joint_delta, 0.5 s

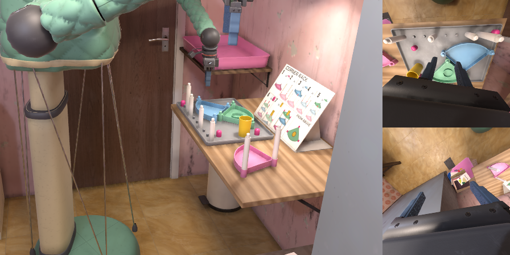R joints -59 85 86 102 93 -116 8, 523 -763 1463, 0 0 -100, 0 100 0, 110. L joints 75 53 -103 126 -113 75 -103, 563 191 1011, 0 -1 -100, -1 100 -1, 44. Torso joints 914. Base. Camera 382 -1832 1712, 5 91 -42, 100 -3 5

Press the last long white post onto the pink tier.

R499501499498499502498500 L480633468553457460436500 B500500500
